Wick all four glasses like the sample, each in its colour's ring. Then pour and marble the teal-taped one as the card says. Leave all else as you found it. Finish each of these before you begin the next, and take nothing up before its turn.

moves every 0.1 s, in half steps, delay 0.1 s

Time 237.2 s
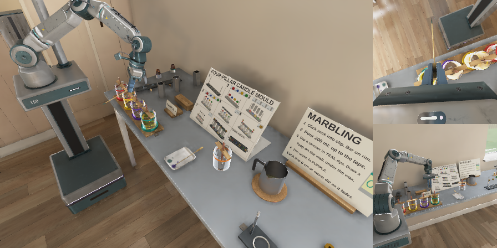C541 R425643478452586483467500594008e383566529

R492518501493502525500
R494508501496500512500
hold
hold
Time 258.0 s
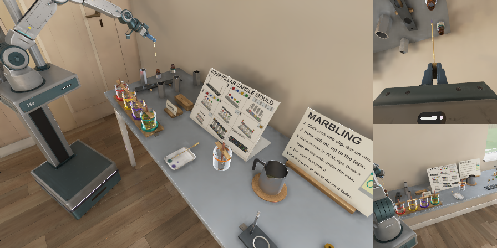C541 R443623614565571526464500593008e337544554

R513398454499492502500
R518432431500492503500
R523466412500492503500
R522496396499492502500
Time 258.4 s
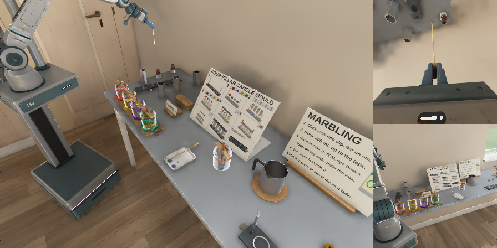C541 R446605603563572529458500591008e339535539

R523514386499492502500
R516522378500490503500
R511522375500490503500
R504520374499488502500
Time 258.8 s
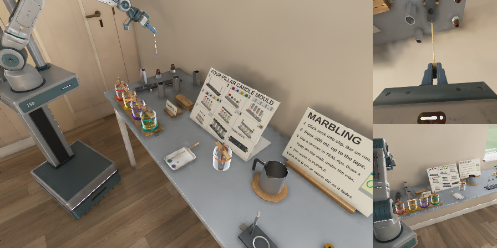C541 R451607579560573533452500588008e343531519

R499522378499488502500
R496522375499490504500
R494520374499490504500
R491520374498488503500
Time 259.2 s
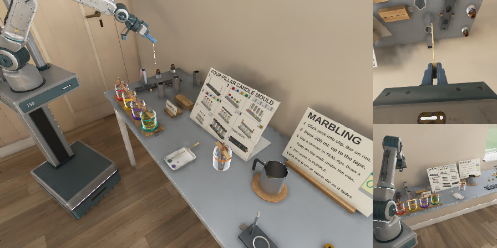C541 R451611553556574536446500584008e345530496

R491522374499488502500
R491522374499490502500
R490522373500490503500
R486520375499490504500
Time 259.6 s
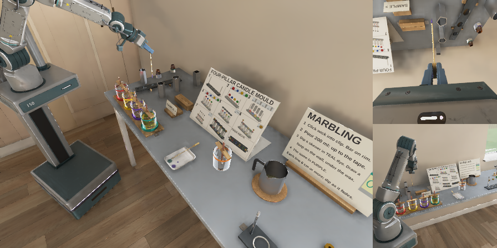C541 R449616527552575540439500579008e343534474

R483520375499490502500
R479520377499490502500
R473520378499490502500
R473518378499492502500
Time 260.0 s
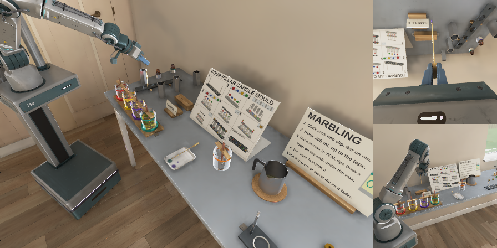C541 R446620501548576543433500574008e338539456

R469520380499492502500
R465520382498492503500
R464518386499492502500
R469514403499494502500
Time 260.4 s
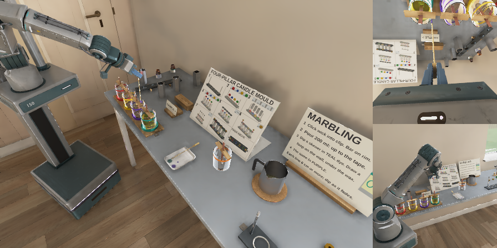C541 R439624475545577545429500570008e331545442

R476512423
R485508451499498502500
R489504471
R494502488
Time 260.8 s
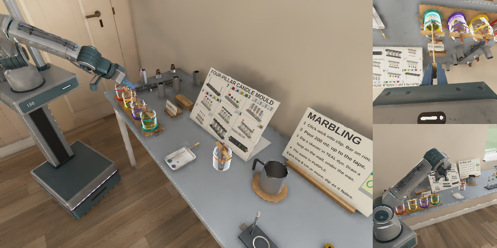C541 R435626461543578546427500568008e327548437

hold
hold
hold
R521504519505500494500
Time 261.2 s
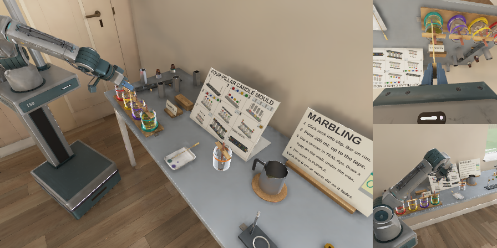C541 R434626460543578546427500568008e327548437

R540512536510500490500
R548526542509500492500
R543534539505500494500
R530542530497500498500
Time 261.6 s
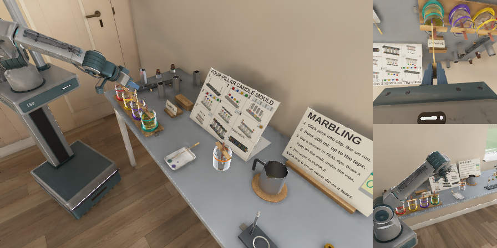C541 R442630467547573550427500568008e334555436

R515550519493500502500
R509548512491500505500
R507540508491500505500
R500522500
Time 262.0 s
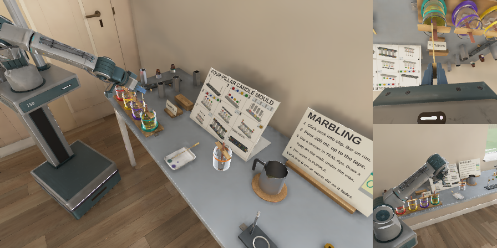C541 R446639471545576547427502568008e340557439

R491508493
R485502493
R486504502
R489510507
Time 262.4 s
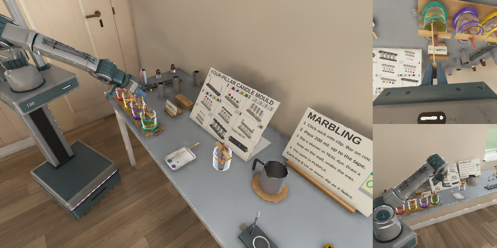C541 R444642470545577545427503568008e339557438

R492514507
R495518504
R499518502
R503518500
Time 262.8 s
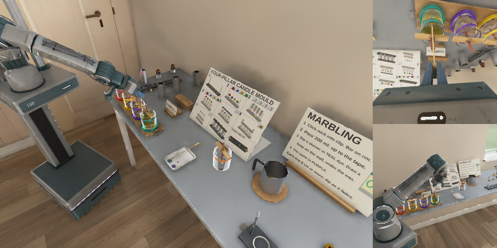C541 R442645471545577545427502568008e339558437

R504516498
R508514496
R511512493
R513504493
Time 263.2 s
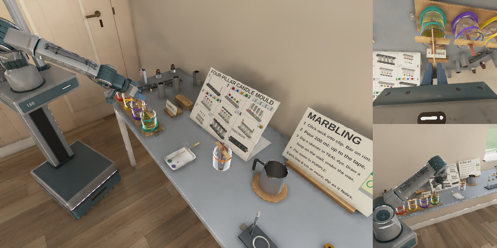C541 R444648471545577545427502568008e341561437

R515494491
R512488494
R508484496
R504482498
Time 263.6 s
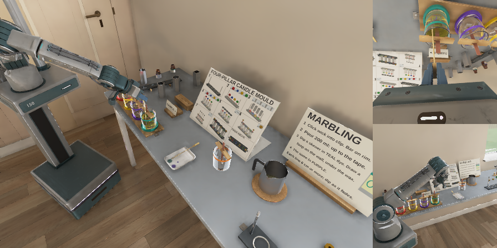C541 R446647469545577545427502568008e342561438

R502482501
R501486506
R501492511
R501496508
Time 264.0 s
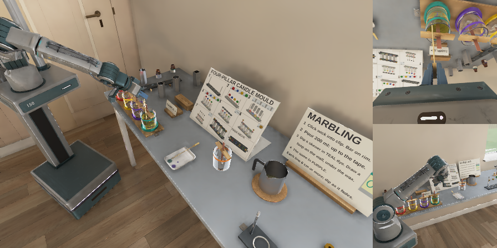C541 R447644470545577545427503568008e341559439

hold
hold
hold
R490480497505500496500
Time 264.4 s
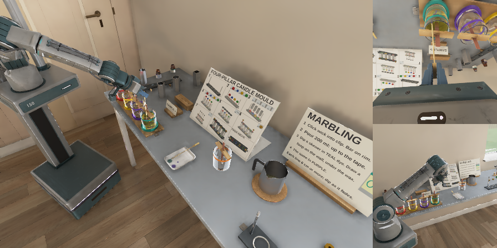C541 R447643471545577545427503568008e342559439

R482460494511500493500
R483440489512500494500
R489430491509500495500
R495426496505500496500
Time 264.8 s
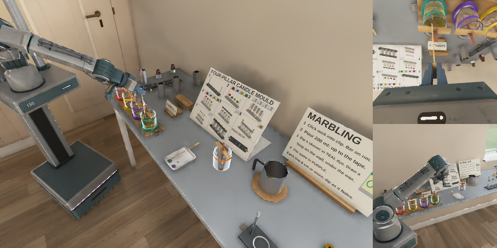C541 R444634469548572550427501568008e334556435

R496424502504498498500
R500420520
R498422544
R496438583499500502500
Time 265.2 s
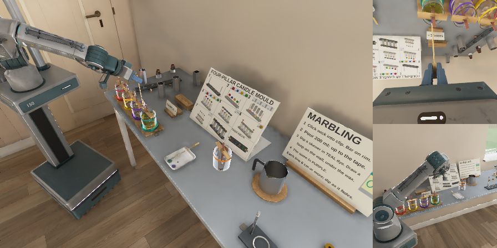C541 R444618471548571552427500568008e331548439

R495464610498500503500
R496494626498498503500
R496512629
R494522629499498502500
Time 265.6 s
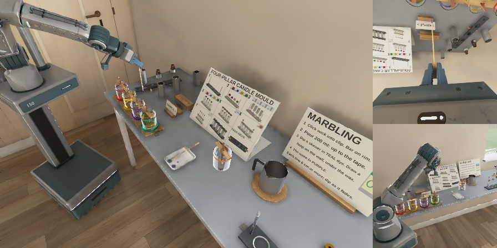C541 R442613495546572551426500567008e334540451

R494524629
R495526630496498502500
R496526629
R494526629496498502500
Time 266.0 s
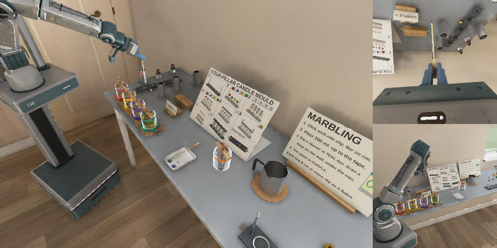C541 R441618522545574550425500566008e341536465

R492526628498498503500
R494526629498498503500
R495526628
R494526629496500502500
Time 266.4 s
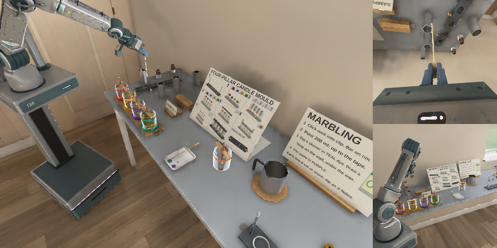C541 R439624549543576550424500565008e349536483

R494526629
R495524630497498500500
R495526628499498502500
R495526628499498502500
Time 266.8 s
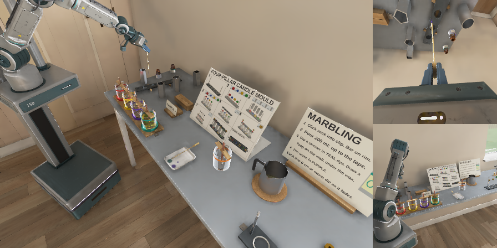C541 R438629576541577548424500565008e354538505

R494524625497500500500
R493522611497500500500
R494516589
R496512558
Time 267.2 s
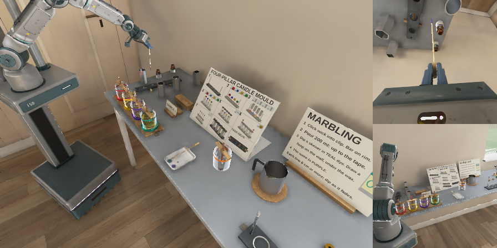C541 R436634601540578547424500564008e355544525

R499506534
R499502514
hold
hold
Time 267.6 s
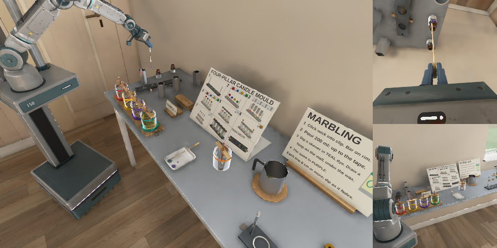C541 R436636607540578547424500565008e355546529

hold
hold
R515508517505500496500
R528516532511500493500
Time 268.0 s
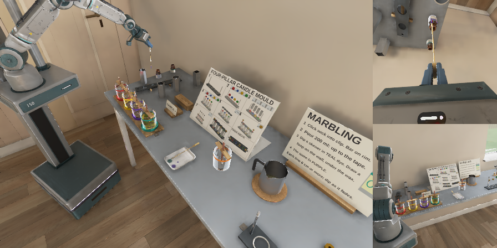C541 R436635608541578548424500565008e356547529

R533528539513498490500
R530534533511500489500
R517542521508500493500
R505550509
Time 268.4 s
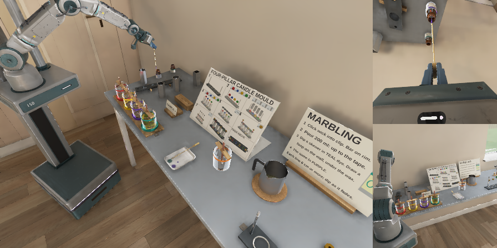C541 R442642615545571554423500564008e362556531

R500554500
R500552497
R498542499
R500526500
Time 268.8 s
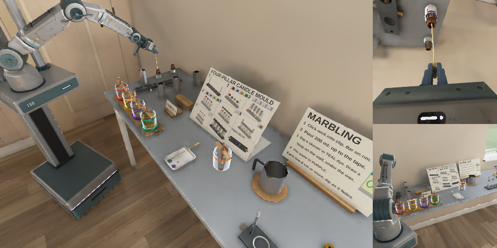C541 R443653615545571554423500564008e365562532

R498512499
hold
hold
R500472500
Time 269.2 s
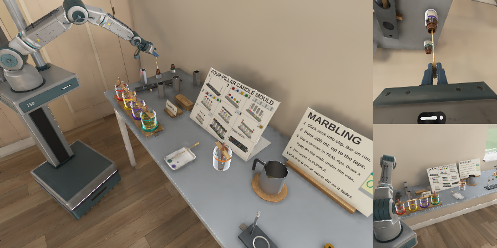C541 R443655615545571554423500564008e365563532

R500444500
R500422500
R500420497
R503426487
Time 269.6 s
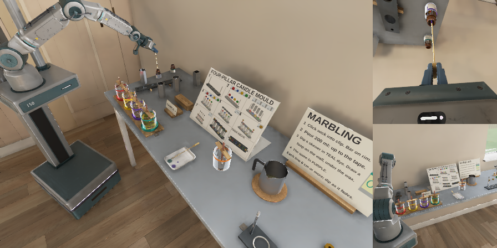C541 R443643615545571554423500564008e361555531

R507438468499498502500
R517452432
R526464401499496502500
R528476380498496503500
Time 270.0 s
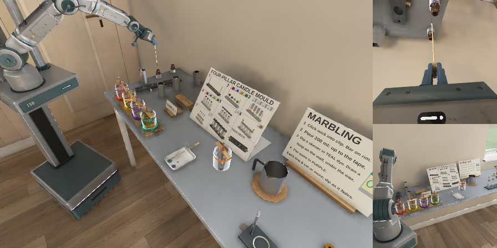C541 R445631606544571554423500563008e361549519

R525484370498496503500
R518488369496496502500e499488403
R512488367496494502500e492488405
R503488368496494505500
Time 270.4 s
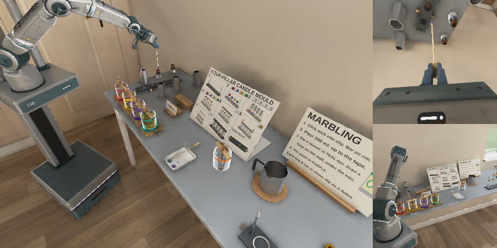C541 R450628579542573554421500561008e361546498

R499490368496494505500
R496488368
R493488368496494502500
R492488367495494504500
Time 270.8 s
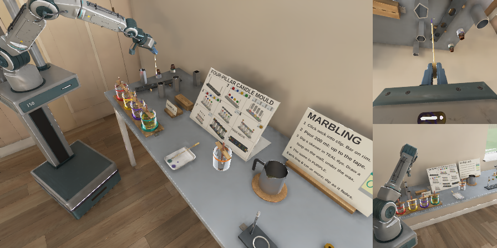C541 R450625551538575554419500558008e356545479

R492490367496494505500
R491490369496494505500
R489490367495494504500
R485490369495494504500
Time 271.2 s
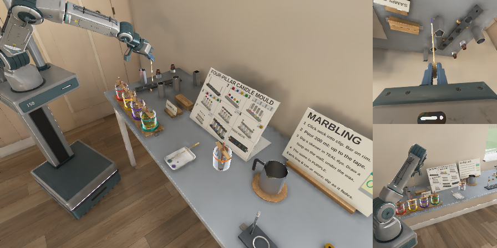C541 R449623527534578553416500555008e352545467

R482490370
R478490369498496503500
R476488368496494502500
R471490371495494504500
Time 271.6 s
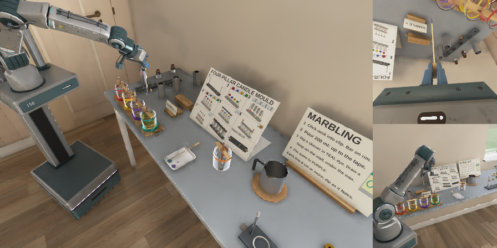C541 R445621496531580552414500551008e343547452

R468492371495496504500
R462494372498496503500
R462498377498496503500
R467508393
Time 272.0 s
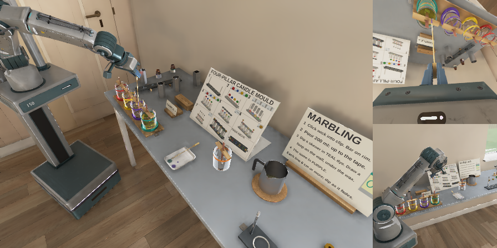C541 R438619469528582551412500548008e336549443

R474518416497498500500
R484524449
R492520478
R498514496
